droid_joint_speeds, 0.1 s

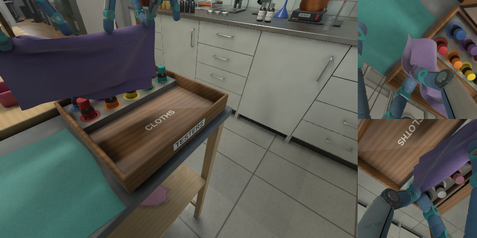R joints 76 42 -58 93 86 -99 48, 479 -154 1066, 0 2 -100, 96 28 0, 0, tips 0 -4 123, 75 0 122, 0 8 123, -75 0 122. L joints 93 33 -77 91 -84 87 93, 446 52 1068, 0 1 -100, 96 28 0, 0, tips 0 4 123, 75 0 122, 0 -9 123, -75 0 122. Torso joints 522. Base. Head -29 41. Camera 150 -40 1124, 66 -36 -66, -48 -88 0

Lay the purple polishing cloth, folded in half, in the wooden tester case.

[-0.04, 0.12, 0.03, -0.34, -0.04, 0.10, -0.80, 1.00, 0.000, 0.000, 0.000, 0.000, 0.000, 0.000, 0.000, 0.000, 0.000, 0.000, 0.000, 0.000, 0.08, -0.40, -0.03, -0.52, 0.03, 0.03, 0.19, 1.00, 0.000, 0.000, 0.000, 0.000, 0.000, 0.000, 0.000, 0.000, 0.000, 0.000, 0.000, 0.000, 0.000, 0.000, 0.000, 0.00, 0.00, 0.00]
